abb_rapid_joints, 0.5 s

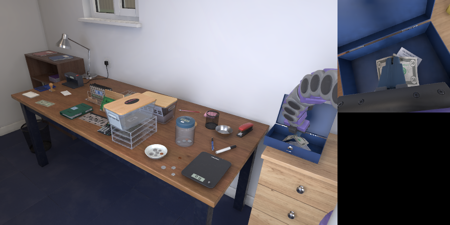R joints -35 27 4 11 -54 11 -96, 765 270 147, 61 -17 -78, -27 -96 0, 2. Torso joints 174. Base. Camera -422 247 746, 74 51 -45, 57 -82 1
MoveAbsJ [-34.7,27.2,4.0,11.5,-54.0,11.0,-96.1], vmax, fine, tool0;
g_MoveTo 2.5;
Set_torso [174.2];
Set_base [0.0,0.0,0.0];

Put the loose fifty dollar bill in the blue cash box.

MoveAbsJ [-34.8,29.2,3.9,10.4,-55.3,10.6,-93.6], vmax, fine, tool0;
g_MoveTo 42.5;
Set_base [0.1,0.0,0.0];
